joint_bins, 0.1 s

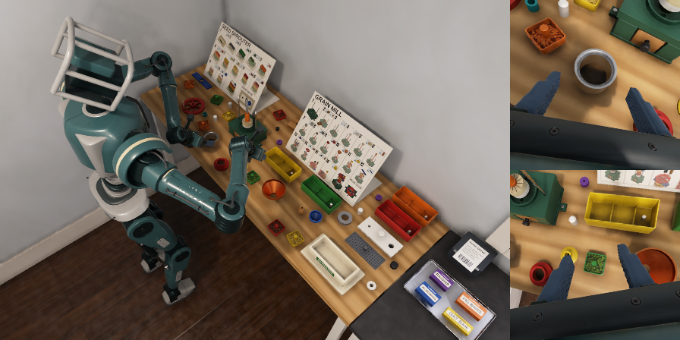R joints 67 72 -77 123 -119 56 34, 469 -256 190, 52 22 -83, 39 -92 0, 58. L joints 85 4 -128 113 -144 92 141, 401 40 75, 68 18 -71, 26 -97 0, 88. Torso joints 491. Base. Camera -151 -1021 1371, 38 47 -79, 78 -63 0

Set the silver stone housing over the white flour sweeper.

128 128 128 128 128 128 128 135 125 129 125 120 124 121 125 204 128 128 128 128
